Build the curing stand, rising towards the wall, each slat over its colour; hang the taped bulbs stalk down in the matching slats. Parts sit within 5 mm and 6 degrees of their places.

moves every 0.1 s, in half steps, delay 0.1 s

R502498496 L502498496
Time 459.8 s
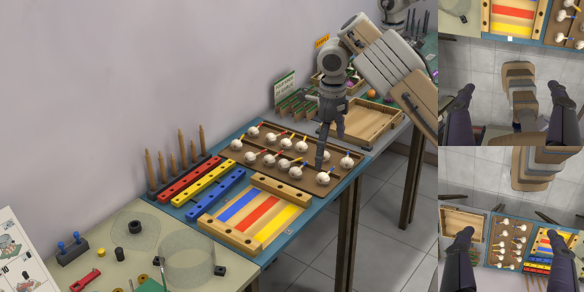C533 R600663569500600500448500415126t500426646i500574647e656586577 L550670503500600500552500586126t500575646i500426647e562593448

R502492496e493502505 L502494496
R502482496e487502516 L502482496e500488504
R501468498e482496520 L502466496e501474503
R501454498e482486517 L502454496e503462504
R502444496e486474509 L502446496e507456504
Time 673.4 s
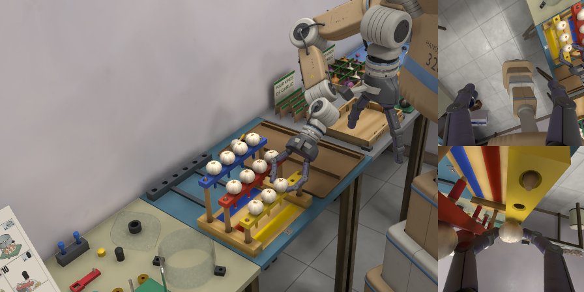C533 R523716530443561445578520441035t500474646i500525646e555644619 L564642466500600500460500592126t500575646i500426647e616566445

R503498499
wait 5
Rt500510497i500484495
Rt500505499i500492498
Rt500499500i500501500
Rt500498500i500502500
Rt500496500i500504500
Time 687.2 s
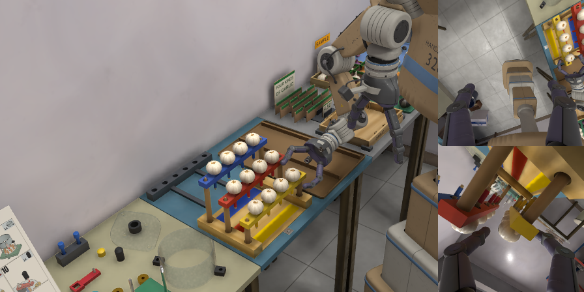C533 R535717543431511428563559449074t500454646i500546646e578667624 L564642466500600500460500592126t500575646i500426647e615566445

R557458521e532484547
R568440516e534480550
R569434507e532480542
R564438503e531484535
R550448500e525490525
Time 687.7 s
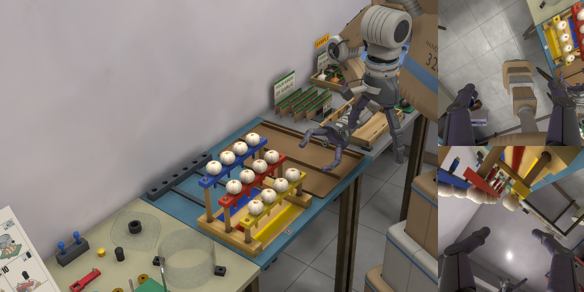C533 R548706547431511428563559449074t500454646i500546646e587662636 L564642466500600500460500592126t500575646i500426647e615566445

R535464498
R522478498
R510490499
hold
hold
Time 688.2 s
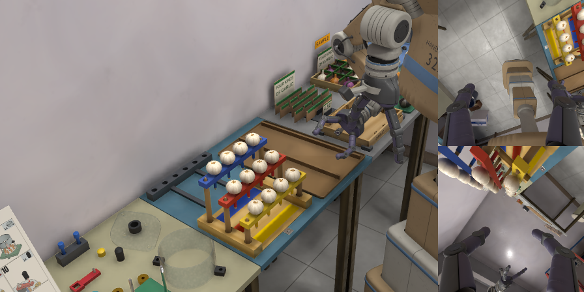C533 R558697548431511428562559449074t500454646i500546646e591661639 L564642466500600500460500592126t500575646i500426647e615566445

hold
hold
hold
hold
hold
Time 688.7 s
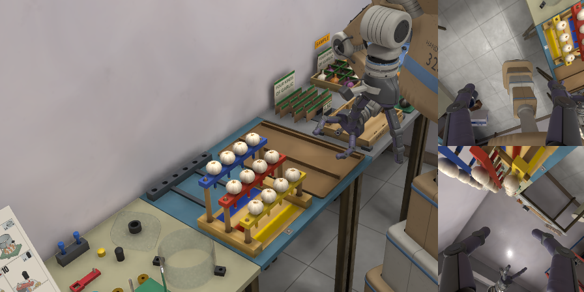C533 R558697548431510428562559449074t500454646i500546646e591661639 L564642466500600500460500592126t500575646i500426647e615566445

hold
hold
hold
hold
hold
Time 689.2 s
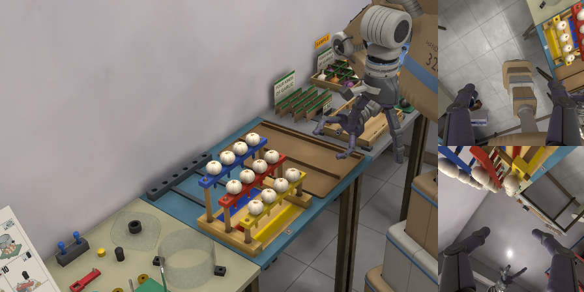C533 R558697548431510428562559449074t500454646i500546646e591661639 L564642466500600500460500592126t500575646i500426647e615566445

done
